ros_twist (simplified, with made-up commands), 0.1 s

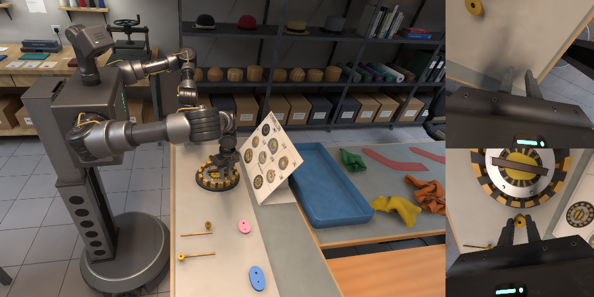R 557 -176 122, 0 0 -100, 93 36 0, 24. L 420 120 85, 0 0 -100, -98 -20 0, 24. Base. Camera 328 -964 904, 20 77 -61, 98 -20 7

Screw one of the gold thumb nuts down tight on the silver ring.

right_twist: {linear: {x: -0.110, y: 0.118, z: 0.003}, angular: {x: 0.01, y: 0.02, z: 1.70}}
right_gripper: {position: 0.016}
left_twist: {linear: {x: 0.000, y: 0.000, z: 0.000}, angular: {x: 0.00, y: 0.00, z: 0.00}}
left_gripper: {position: 0.024}
cmd_vel: {linear: {x: 0.000, y: 0.000}, angular: {z: 0.00}}
